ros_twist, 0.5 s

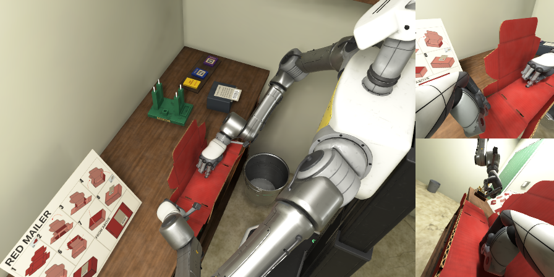R 460 21 834, 9 33 -94, 25 91 34, 0, tips 22 48 87, 18 54 135, 6 47 80, -11 43 71. L 452 243 909, -19 -45 -87, -97 25 9, 0, tips 23 -48 87, 19 -51 134, 6 -47 80, -11 -43 71. Base. Camera 155 700 2014, 26 -56 -79, -90 -44 2

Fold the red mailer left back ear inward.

right_twist: {linear: {x: 0.000, y: 0.000, z: 0.000}, angular: {x: 0.00, y: 0.00, z: 0.00}}
right_gripper: {position: 0.000}
right_thumb: {thumb_x: 0.000, thumb_y: 0.000, thumb_z: 0.000}
right_index: {index_x: 0.000, index_y: 0.003, index_z: 0.000}
right_middle: {middle_x: 0.000, middle_y: 0.000, middle_z: 0.000}
right_ring: {ring_x: 0.000, ring_y: 0.000, ring_z: 0.000}
left_twist: {linear: {x: 0.009, y: 0.002, z: -0.005}, angular: {x: 0.00, y: 0.00, z: 0.00}}
left_gripper: {position: 0.000}
left_thumb: {thumb_x: 0.000, thumb_y: 0.000, thumb_z: 0.000}
left_index: {index_x: 0.000, index_y: 0.000, index_z: 0.000}
left_middle: {middle_x: 0.000, middle_y: 0.000, middle_z: 0.000}
left_ring: {ring_x: 0.000, ring_y: 0.000, ring_z: 0.000}
cmd_vel: {linear: {x: 0.000, y: 0.000}, angular: {z: 0.000}}
